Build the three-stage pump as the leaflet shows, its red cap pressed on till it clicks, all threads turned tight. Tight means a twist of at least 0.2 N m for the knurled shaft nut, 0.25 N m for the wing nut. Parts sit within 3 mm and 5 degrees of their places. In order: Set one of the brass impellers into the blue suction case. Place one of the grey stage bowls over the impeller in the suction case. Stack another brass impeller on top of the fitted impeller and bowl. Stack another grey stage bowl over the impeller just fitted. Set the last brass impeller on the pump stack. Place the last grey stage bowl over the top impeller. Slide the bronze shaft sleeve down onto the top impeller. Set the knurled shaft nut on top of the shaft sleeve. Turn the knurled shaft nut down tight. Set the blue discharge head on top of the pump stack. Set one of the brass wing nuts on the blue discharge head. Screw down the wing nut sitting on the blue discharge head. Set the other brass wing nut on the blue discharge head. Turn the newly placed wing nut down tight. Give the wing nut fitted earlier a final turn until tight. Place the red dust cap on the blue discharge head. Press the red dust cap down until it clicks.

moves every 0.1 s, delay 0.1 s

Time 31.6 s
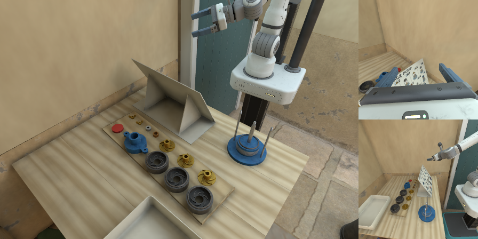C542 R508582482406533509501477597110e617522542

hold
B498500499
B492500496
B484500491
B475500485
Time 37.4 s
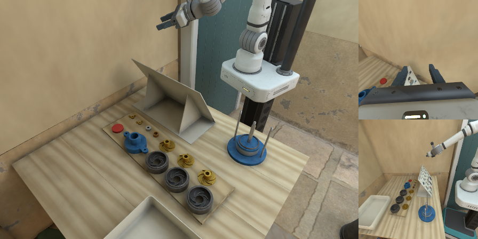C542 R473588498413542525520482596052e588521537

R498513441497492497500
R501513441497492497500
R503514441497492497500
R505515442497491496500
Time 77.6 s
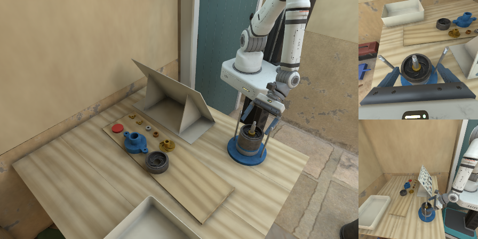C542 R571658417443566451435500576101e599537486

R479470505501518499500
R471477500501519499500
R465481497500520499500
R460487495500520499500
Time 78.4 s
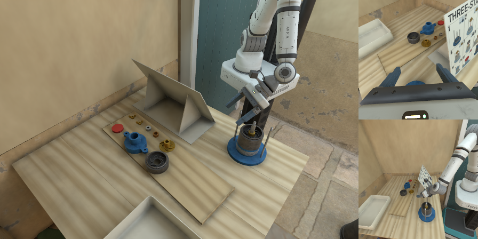C542 R543644416428568486483501598091e590535489

R447516485500519500460
R449523484500519499468
R452526485500519499500
R453528490500519500500
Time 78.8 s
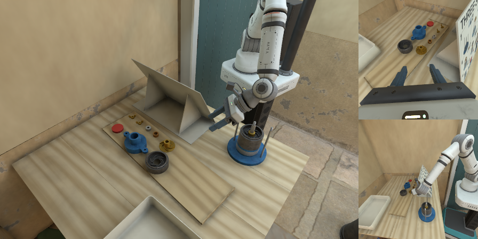C542 R522651410428569506509501600055e580545476

R454530494500519500500
R453531500499519499500
R452530505499519499500
R452529510500519499500
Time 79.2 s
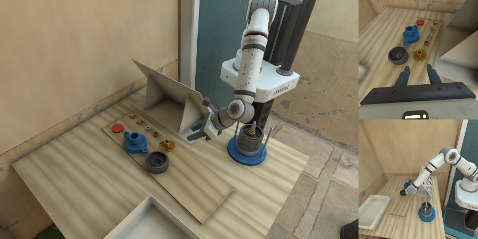C542 R503663409433570525535501593046e568562464

R454528513500519499500
R458527517500519499500
R464523520500518500500
R474518518500515500500
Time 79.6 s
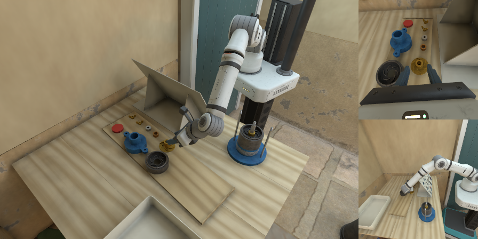C542 R486675414443571542559500581046e554578459

R484512514500511500500
R493506508500507500500
hold
hold
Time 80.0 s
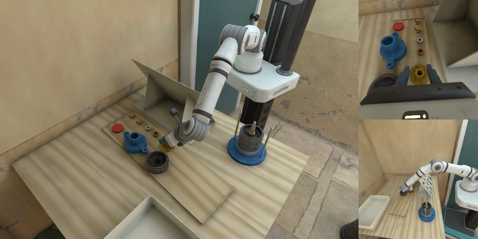C542 R480679419449571550570500571046e547586459

hold
hold
R501506501500499500500
R501513501
R501517501500499500500
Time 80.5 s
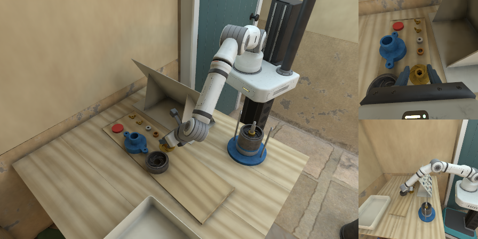C542 R480680419449571549569500572046e547586459

R500515501500499500500
R501509501
hold
hold
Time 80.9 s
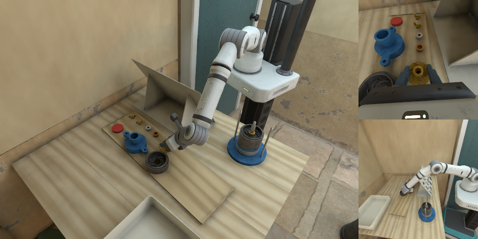C542 R480686420449570549569500573046e546589458

R500499500499500500460
R500499500499500500460
R500500500500500500460
R500500500500500500460
R500500500500499500467
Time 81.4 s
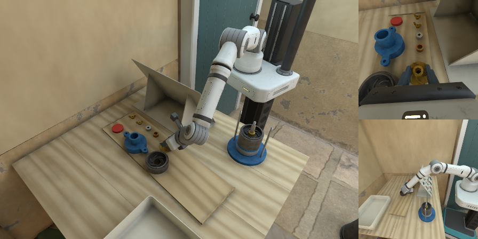C542 R480685420449571548569500573033e546589458

hold
hold
hold
hold
hold
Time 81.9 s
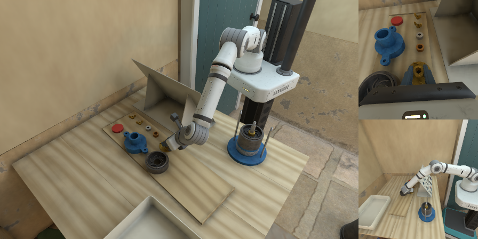C542 R480686420448571548568500573026e546589458

R504490495500496500500
R509480490500490500500
R516468484500485500500
R522463482500482500500
R527461481500481500500
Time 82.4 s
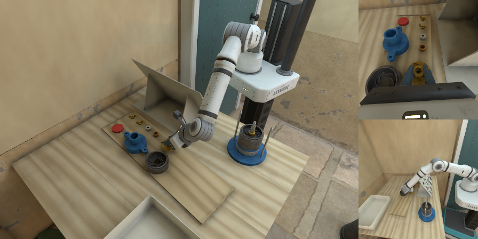C542 R483679416443571542559500581026e550582459

R532462483500480501500
R537463485500480501500
R541465487500480500500
R546467490500480500500
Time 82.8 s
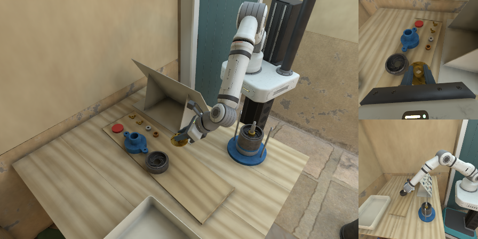C542 R495664409434570525535500594026e561565463

R550470493500480500500
R553473499500480500500
R554475505501480500500
R554478512501480500500
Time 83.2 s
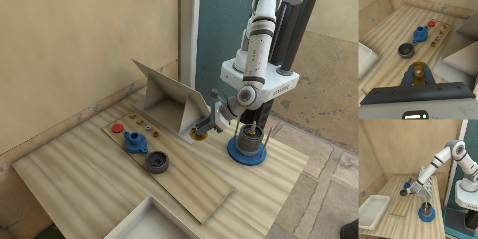C542 R515652406429571505508500600026e574550472

R553478516500480500500
R553477516500481500500
R553475513500481500500
R554478510500480500500
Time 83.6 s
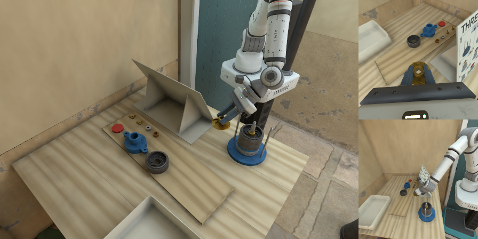C542 R536643411430570486480500598026e585537487

R554484510500480499500
R554491512500480500500
R553497513500480500500
R549502512500480500500
